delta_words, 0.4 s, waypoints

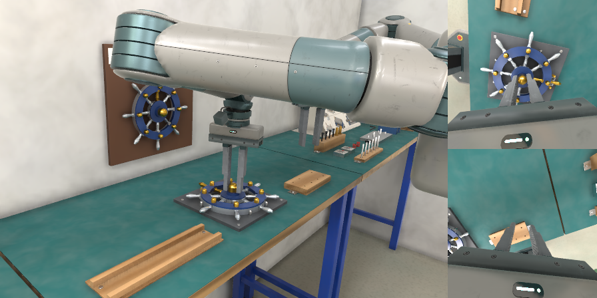R 288 295 1088, 0 100 0, 95 0 33, 40. L 40 357 844, 0 100 0, -94 0 35, 24. Base. Camera 1186, 1 29 96, 100 -4 0

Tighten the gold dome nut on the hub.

R right 0 tipaway 0 L down 1 away 1 ccw 10 open 15 B500500500
